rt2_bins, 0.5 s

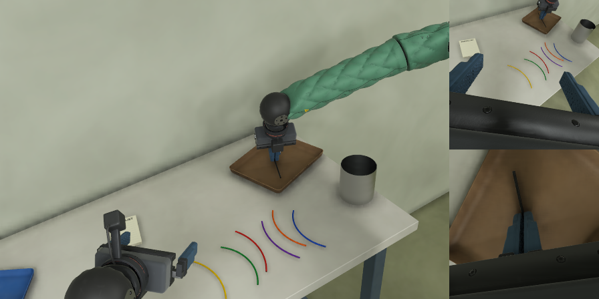R 684 -564 23, 15 -26 -95, -87 -50 0, 3. L 660 66 288, 19 -88 -44, -98 -18 -5, 110. Camera 271 528 884, 38 -72 -58, -91 -41 -9

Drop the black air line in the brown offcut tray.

0 128 128 128 128 128 128 195 128 128 128 128 128 128 0
